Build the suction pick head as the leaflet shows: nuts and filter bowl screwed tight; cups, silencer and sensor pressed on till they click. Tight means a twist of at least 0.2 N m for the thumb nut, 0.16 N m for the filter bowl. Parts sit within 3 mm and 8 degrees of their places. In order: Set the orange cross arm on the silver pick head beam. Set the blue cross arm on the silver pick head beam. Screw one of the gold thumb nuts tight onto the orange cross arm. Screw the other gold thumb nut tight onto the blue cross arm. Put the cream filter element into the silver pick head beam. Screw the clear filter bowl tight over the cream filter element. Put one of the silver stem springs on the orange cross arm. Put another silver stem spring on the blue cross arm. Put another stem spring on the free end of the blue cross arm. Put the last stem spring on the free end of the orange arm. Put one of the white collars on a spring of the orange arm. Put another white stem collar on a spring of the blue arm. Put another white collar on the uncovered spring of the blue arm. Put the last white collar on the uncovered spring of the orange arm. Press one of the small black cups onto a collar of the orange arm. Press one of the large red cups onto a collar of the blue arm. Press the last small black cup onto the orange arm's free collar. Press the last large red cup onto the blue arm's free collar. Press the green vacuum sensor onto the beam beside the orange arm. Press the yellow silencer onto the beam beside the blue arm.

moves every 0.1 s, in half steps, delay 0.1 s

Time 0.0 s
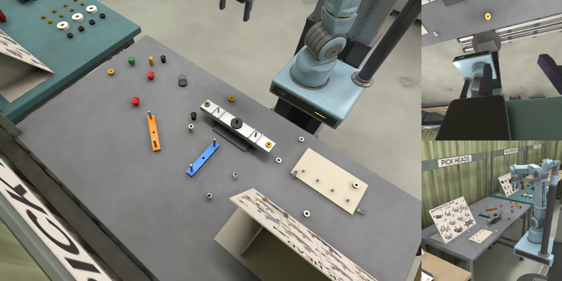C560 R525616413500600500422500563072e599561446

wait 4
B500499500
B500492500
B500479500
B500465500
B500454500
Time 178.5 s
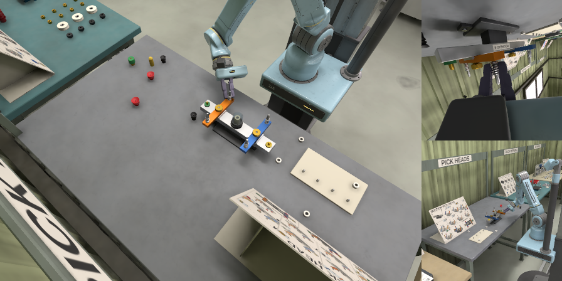C560 R516674391517550415598500519011e547579426

hold
hold
hold
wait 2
R500478500
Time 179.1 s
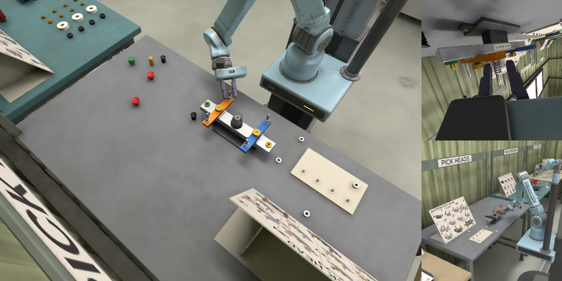C560 R515674391517550415598500519023e547579426

R500456500
R502434500502500500500
R507422495506500501500
R530442486515498504500
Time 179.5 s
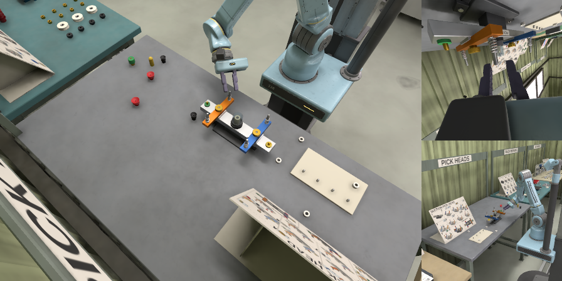C560 R516661390517552416598500519023e558572432

R555472475525496505500
R574496462535494507500
R585506459542492511507
R587512456542492511500
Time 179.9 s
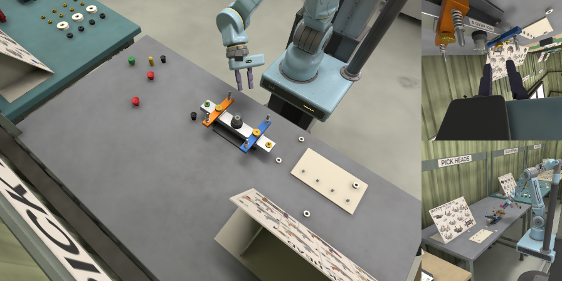C560 R531659383517572432597500524026e577565437

R581512459540494509500
R580514461540494511500
R580518461538494511500
R576534462536494509500
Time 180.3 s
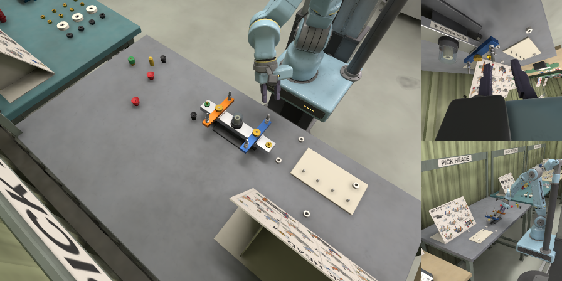C560 R549662375513589456596500529030e586563439

R570556463534496510500
R566570465532496510500
R566572467532494510500
R565570469530496510500
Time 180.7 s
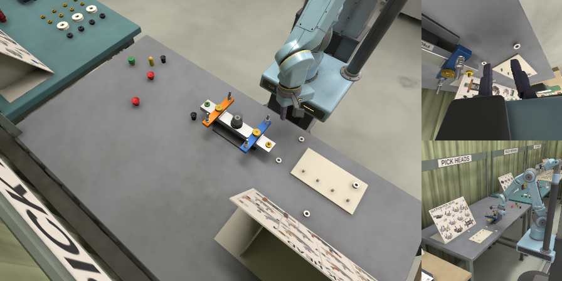C560 R564676367507598480594500533030e592567423

R563568470528496510500
R553560475525496509500
R538544483519496506500
R521524491510498503500
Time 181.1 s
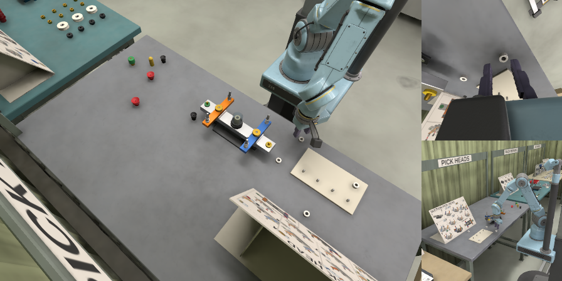C560 R575689362500600499593500536030e602575406

R510508497
hold
R500500500
hold
R500506500
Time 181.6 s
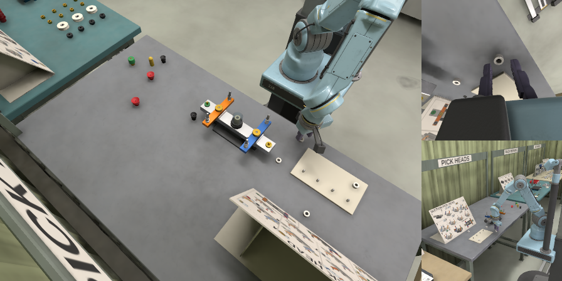C560 R577690361500600500593500536030e603576405

R502518500
R502524502
R504520501
R504512501
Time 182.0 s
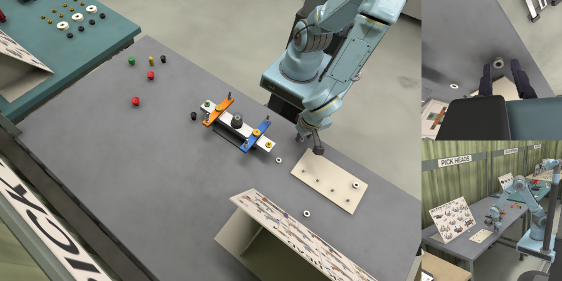C560 R577694361500600500593500536030e602578402

hold
hold
R500498500500500500470
hold
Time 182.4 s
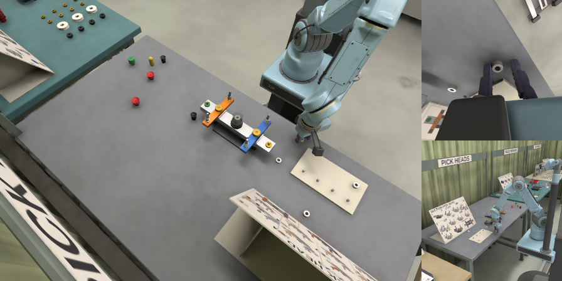C560 R577695361500600500593500536030e602578402

R500500500
hold
hold
hold
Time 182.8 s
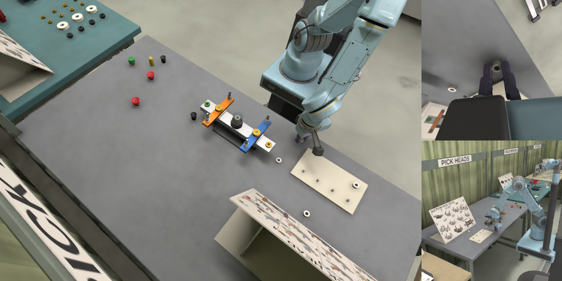C560 R577695361500600500593500536016e602578402

hold
hold
R496482503
R489462506
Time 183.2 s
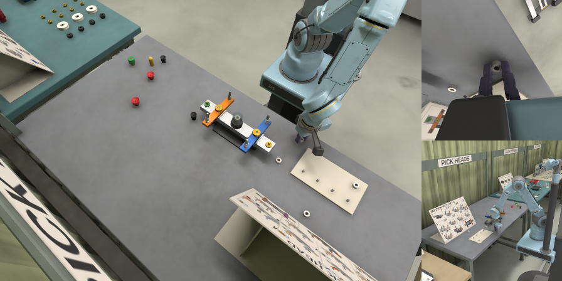C560 R577694361500600500593500536015e603577403

R470444514
R451434523
R439430528
R437430530
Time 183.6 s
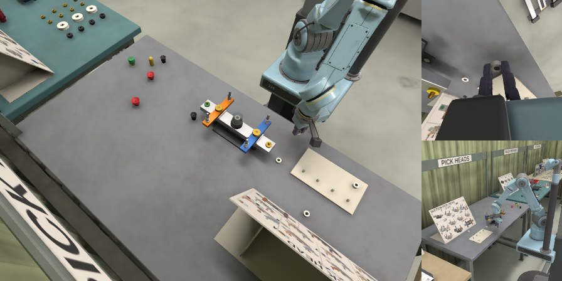C560 R569681365500600500593500536015e599571414

R437432530
R435432531
R433438531
R430446531
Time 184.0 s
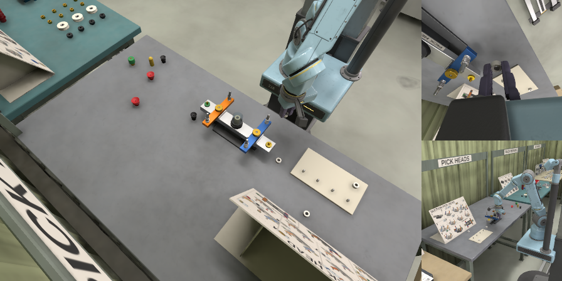C560 R556666372500600500593500536015e594566425

R422470538
R417494541
R411506542
R411510542
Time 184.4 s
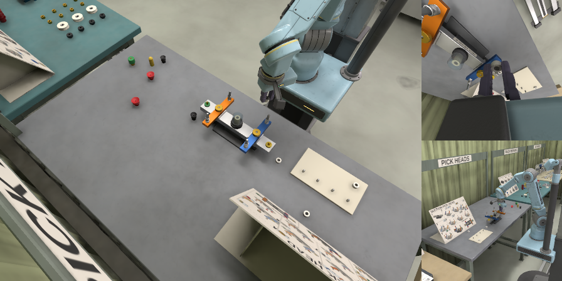C560 R538661380500600500593500536015e588566425

R411512542
R416512539e464516470
R437510530
R458508522
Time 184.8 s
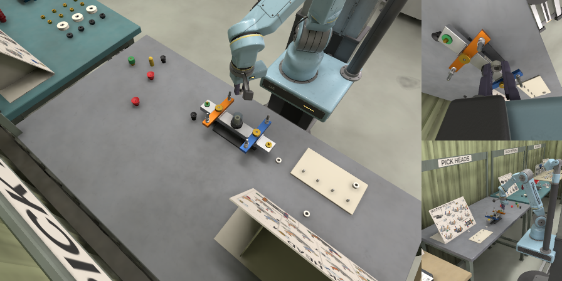C560 R520664389500600500593500536015e580569420

R479506511
hold
hold
R500500500
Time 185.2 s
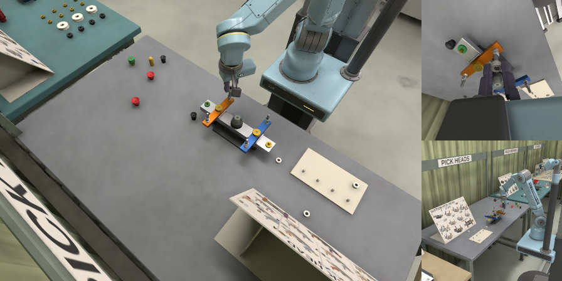C560 R516664391500600500593500536015e578570419

hold
R500506500
R502514498
R502520500
R500520500
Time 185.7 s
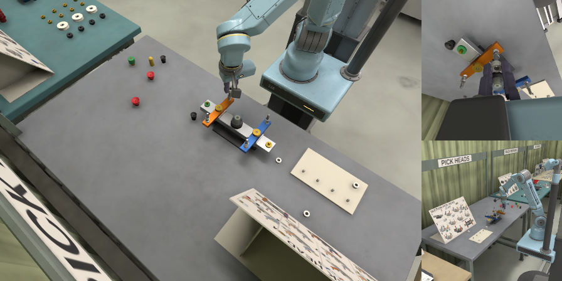C560 R516666390500600500593500536015e578571418

R500520500
R500518500
R500512500
R500504500
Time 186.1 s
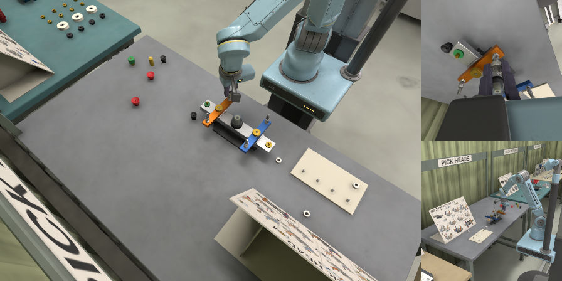C560 R516671390500600500593500536015e576572416

hold
hold
R498500498500500500512
R496500499
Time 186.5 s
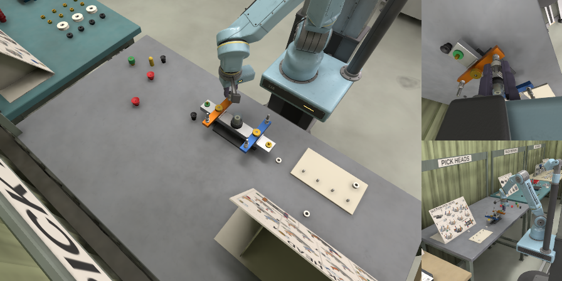C560 R516671390500600500593500536018e576572416

hold
hold
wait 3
R500480500
R504460497
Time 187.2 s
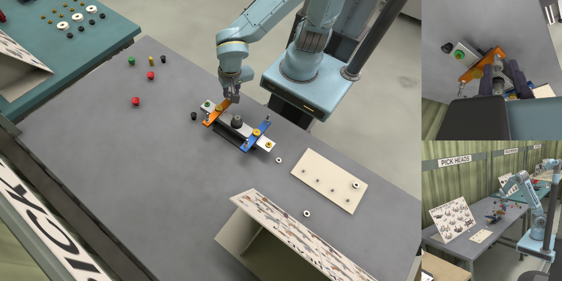C560 R515670390500600500593500536027e577572416

R519454487
R535462473
R557478454
R575494444
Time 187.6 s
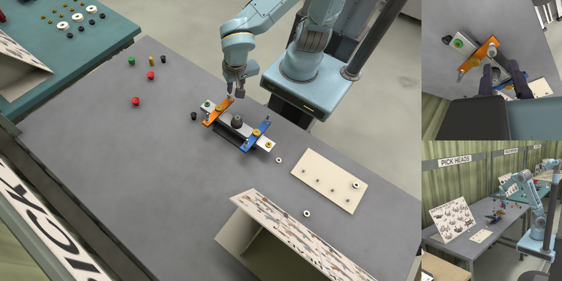C560 R521661386500600500593500536027e583569421

R582502437
R583504439500500500503
R585504438
R585504438
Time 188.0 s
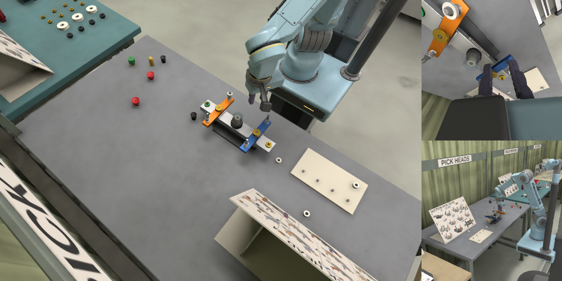C560 R539662373500600500593500536030e591568420

R581510439
R579520439
R581528439
R579532441
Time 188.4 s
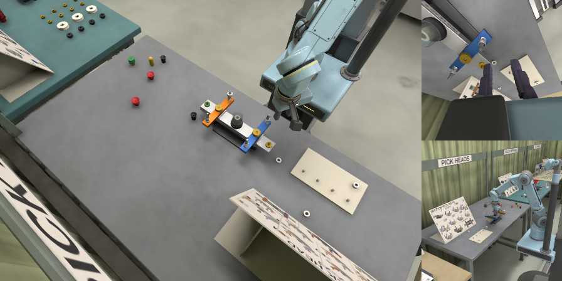C560 R557665360500600500593500536030e598571414

R577534441
R577534441
R579534441
R577534443
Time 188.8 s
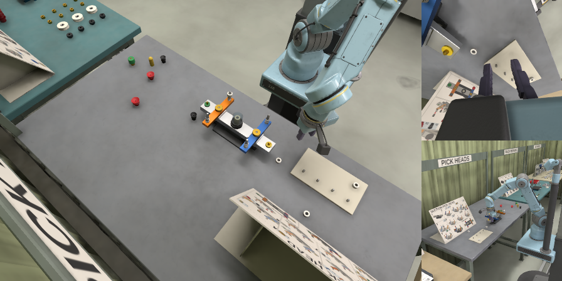C560 R574672347500600501593500536030e606576405

R577534441
R579534441
R577534443498500500500
R577534441
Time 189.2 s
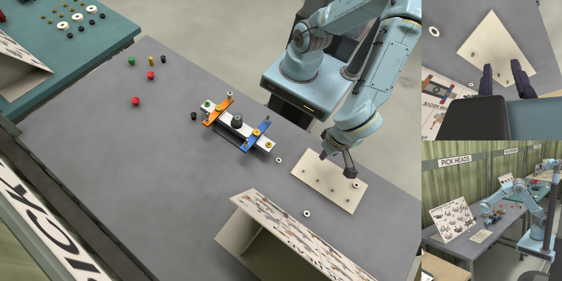C560 R591679334500600501593500536030e615584396

R577534441
R573532444
R557524458
R539518471
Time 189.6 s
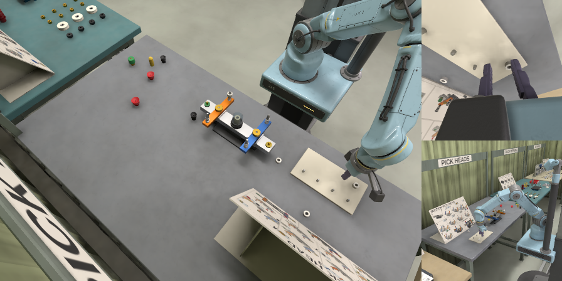C560 R607686322500600500593500536030e623593388

R520508485
hold
hold
hold
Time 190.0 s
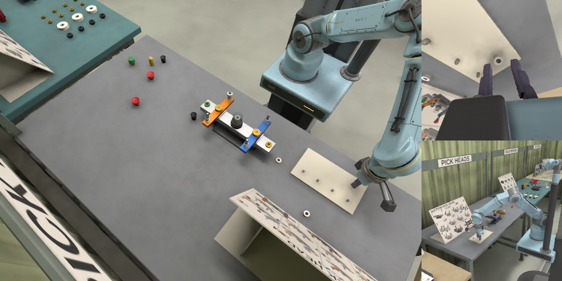C560 R611688320500600500593500536030e624595387

R498512502
R500522502
R502524502
R504516501
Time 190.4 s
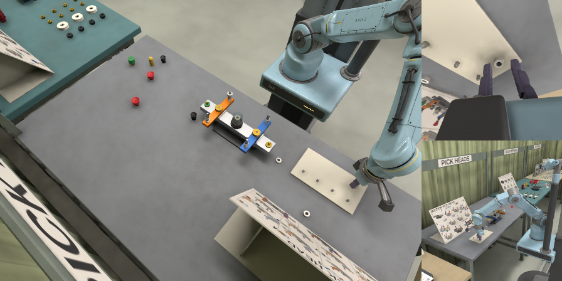C560 R611691320500600500593500536030e625596386

R504508501
hold
R500500500
R498500500500500500469
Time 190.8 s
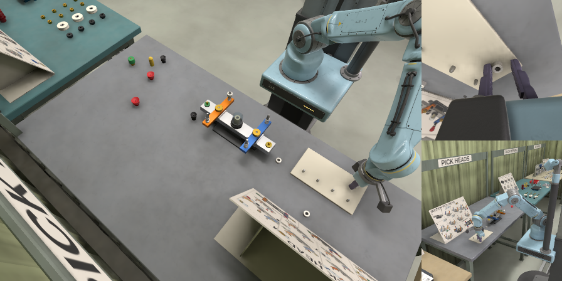C560 R612693320500600500593500536030e625596386

hold
R500500500
hold
hold
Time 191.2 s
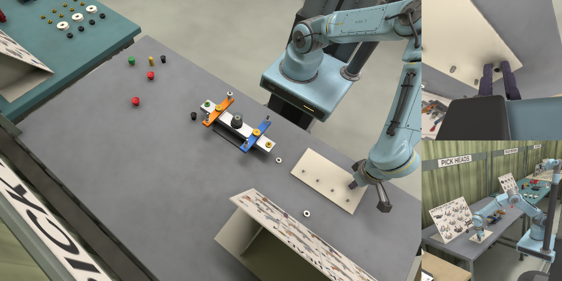C560 R612693320500600500593500536016e625596386

hold
hold
hold
R498478502
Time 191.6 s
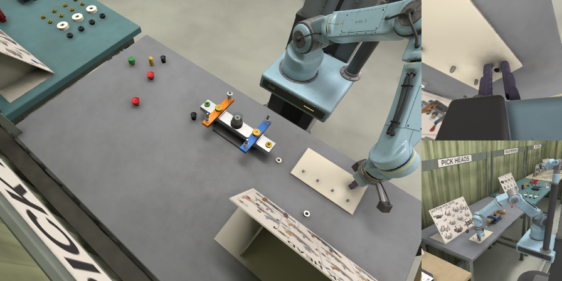C560 R612693320500600500593500536015e625596386

R491458505500498500500
R469450522500492500500
R444458538500488500500
R428462550500484500500
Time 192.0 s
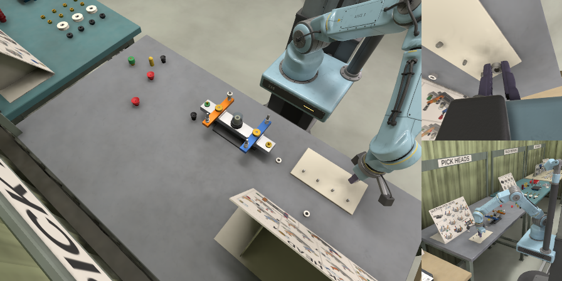C560 R605683325500600499591500541015e620589392

R421466557502482500500
R419470559502482500500
R417470559502482500500
R417470557502482500500
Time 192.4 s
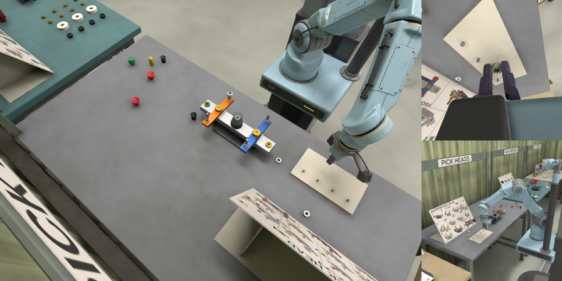C560 R587676337500600500585500553015e610580400

R417470559500482500500
R419470559500482500500
R419470557502482500500
R417470557502482500500
